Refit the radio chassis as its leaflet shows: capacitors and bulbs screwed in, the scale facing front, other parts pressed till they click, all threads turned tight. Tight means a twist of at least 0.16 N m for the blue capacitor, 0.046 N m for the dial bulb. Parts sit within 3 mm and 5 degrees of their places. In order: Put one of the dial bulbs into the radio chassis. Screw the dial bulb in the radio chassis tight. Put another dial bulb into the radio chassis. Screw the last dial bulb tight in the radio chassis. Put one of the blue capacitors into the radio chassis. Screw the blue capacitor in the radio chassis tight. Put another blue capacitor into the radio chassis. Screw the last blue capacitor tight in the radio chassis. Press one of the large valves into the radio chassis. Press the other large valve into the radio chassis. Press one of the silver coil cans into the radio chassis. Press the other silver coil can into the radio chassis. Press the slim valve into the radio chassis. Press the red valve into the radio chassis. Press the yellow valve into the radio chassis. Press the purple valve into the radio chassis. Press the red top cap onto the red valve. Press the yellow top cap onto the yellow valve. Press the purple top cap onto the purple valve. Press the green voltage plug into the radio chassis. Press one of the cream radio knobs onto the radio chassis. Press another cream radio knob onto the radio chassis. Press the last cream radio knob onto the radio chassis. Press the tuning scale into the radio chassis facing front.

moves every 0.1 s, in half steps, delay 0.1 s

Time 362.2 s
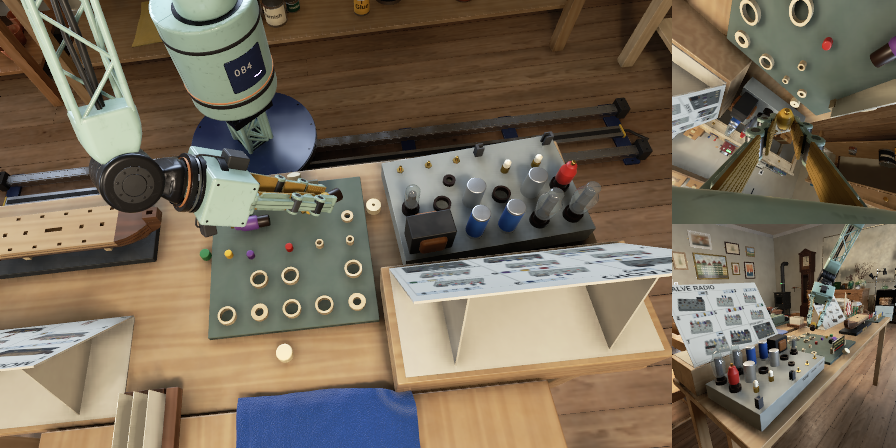C562 R477680361571565526442534574029e407532409

R576456496452456491500
R577460498452456489500
R579466500452454489500
R579472502452454491500
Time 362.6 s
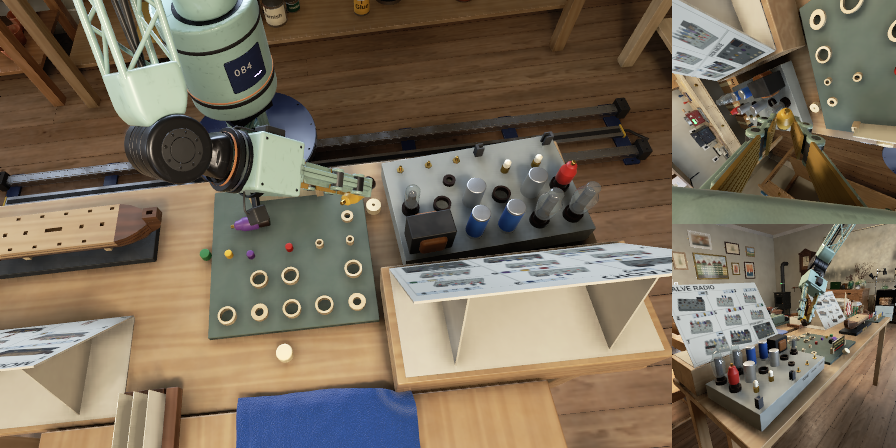C562 R494670360566571525425558532029e418526418

R578476504454454491500
R578478506454454489500
R580484506454454489500
R580488509454454491500
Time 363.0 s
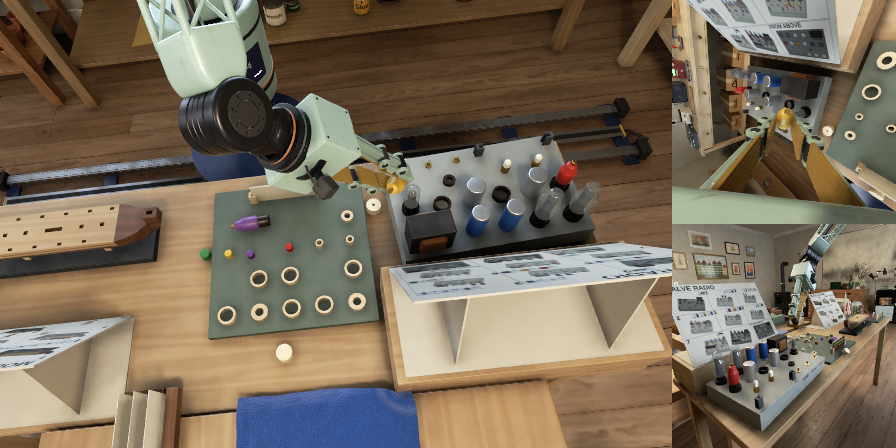C562 R509665360562575523425565488029e429523424

R581490511454452491500
R579494514454452491500
R579500516456452491500
R580504518456452491500
